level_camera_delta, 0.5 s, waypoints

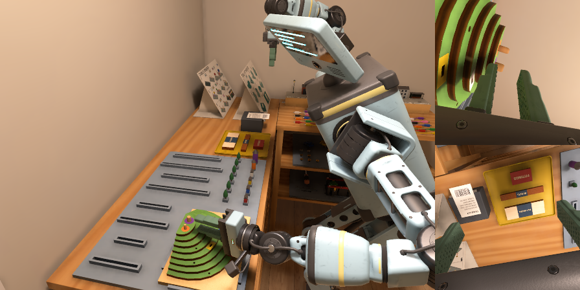R 230 240 1247, 0 100 0, -23 0 -97, 110. L -54 525 572, -86 11 50, -13 -99 0, 25. Base. Camera 635, -1 46 89, 100 2 0

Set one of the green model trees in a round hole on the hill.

R500500500 L495471543512462446506 B500500500
